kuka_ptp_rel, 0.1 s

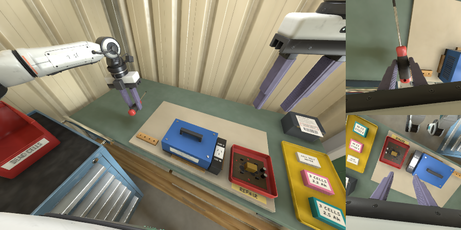R joints 132 43 -103 101 -57 101 58, 401 -201 318, 0 0 -100, 1 100 0, 55. L joints 100 43 -99 78 -76 85 32, 546 250 128, 0 -13 -99, -3 -99 13, 32. Torso joints 377. Base. Head 8 45. Camera 150 11 498, 70 10 -71, 14 -99 0

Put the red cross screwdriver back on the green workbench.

R: PTP_REL {A1 -0.03, A2 0.04, A3 -0.02, A4 0.10, A5 -0.04, A6 -0.07, A7 0.03}
L: PTP_REL {A1 -0.98, A2 -0.91, A3 -1.03, A4 -1.56, A5 -1.56, A6 -0.55, A7 -4.88}
L: GRIP(0.2)
